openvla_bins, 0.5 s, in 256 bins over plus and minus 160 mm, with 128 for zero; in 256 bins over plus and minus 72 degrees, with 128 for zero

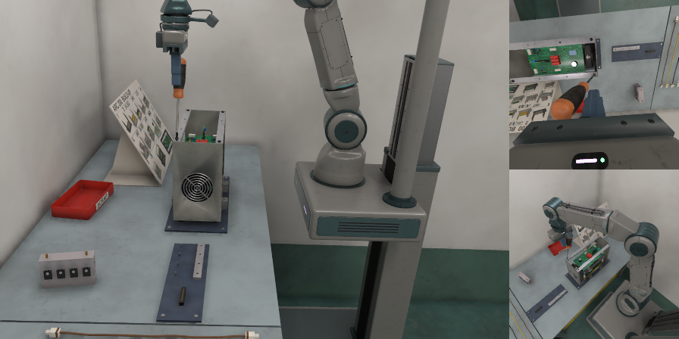R -193 -221 1135, -5 92 38, 4 38 -92, 0. Base. Camera 639, 6 -92 -38

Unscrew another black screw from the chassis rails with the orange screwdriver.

129 120 124 128 130 129 0 128 128 128
